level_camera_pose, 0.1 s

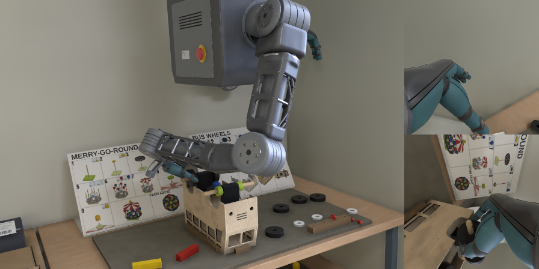R -64 397 1301, 74 62 25, -44 18 88, 35, tips 16 13 125, 14 81 125, 6 45 63, -10 43 56. L 406 37 1625, 0 100 0, -89 0 -45, 96, tips 15 12 123, 21 -106 124, 4 -106 125, -13 -107 122. Base. Camera 589, -1 19 98, 100 6 0
R484599575574562525456518588035t500500500i500500500m500500500r500500500 L601509656500600500411500455096t500500500i500500500m500500500r500500500 B500500500

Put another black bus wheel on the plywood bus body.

R486599577574562525456518588020t501521497i503480497 L602509656
